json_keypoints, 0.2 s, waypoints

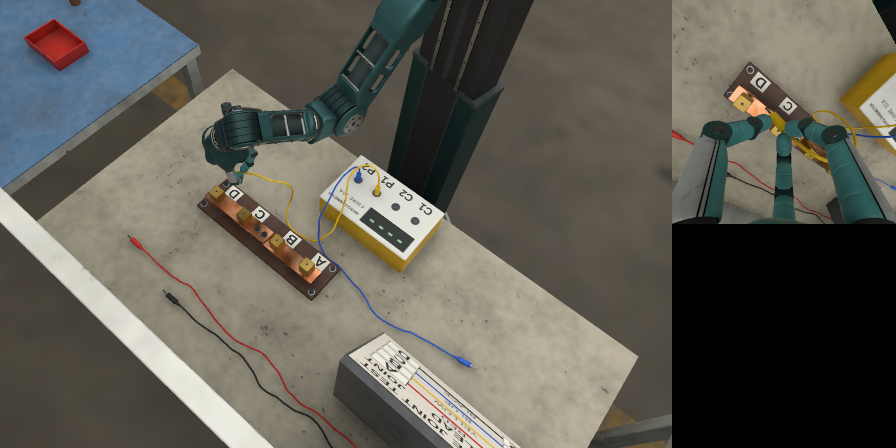R 507 -85 192, -16 -2 -99, -40 91 5, 14, tips 0 -25 152, 9 5 150, -9 5 150. Base. Camera 783 554 1228, -31 -34 -89, -78 62 4
{"arm": {"points": [525.8, -82.2, 310.5, 513.6, -100.0, 191.3, 500.1, -69.3, 192.8], "thumb": [0.0, -25.2, 152.2], "index": [8.7, 5.0, 149.5], "middle": [-8.8, 5.1, 149.6]}, "base": [0.0, 0.0, 0.000]}

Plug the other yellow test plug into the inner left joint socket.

{"arm": {"points": [540.9, -62.0, 306.1, 519.1, -56.7, 187.8, 509.8, -39.5, 192.0], "thumb": [0.0, -25.1, 152.6], "index": [-1.3, 0.0, 143.5], "middle": [2.3, -1.3, 142.4]}, "base": [-0.1, 0.0, 0.000]}
